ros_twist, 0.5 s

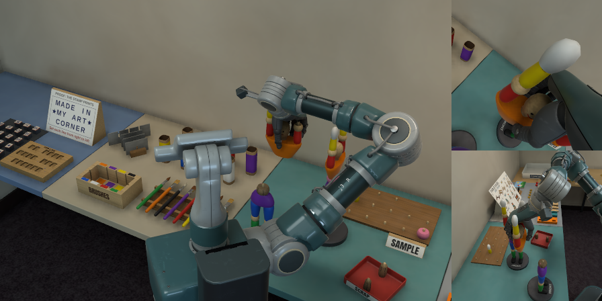R 449 -341 333, -2 -1 -100, 68 -73 -1, 39, tips 16 20 124, 21 75 126, 4 74 125, -12 72 122, -28 71 110. Base. Camera -730 219 1187, 78 -26 -57, -32 -95 -1

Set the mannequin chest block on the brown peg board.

twist: {linear: {x: 0.075, y: -0.221, z: 0.017}, angular: {x: 0.01, y: 0.00, z: 0.16}}
gripper: {position: 0.024}
thumb: {thumb_x: -0.003, thumb_y: 0.002, thumb_z: 0.001}
index: {index_x: 0.000, index_y: 0.000, index_z: 0.000}
middle: {middle_x: 0.000, middle_y: 0.000, middle_z: 0.000}
ring: {ring_x: 0.000, ring_y: 0.000, ring_z: 0.000}
little: {little_x: 0.000, little_y: 0.000, little_z: 0.000}
cmd_vel: {linear: {x: 0.000, y: 0.000}, angular: {z: 0.000}}
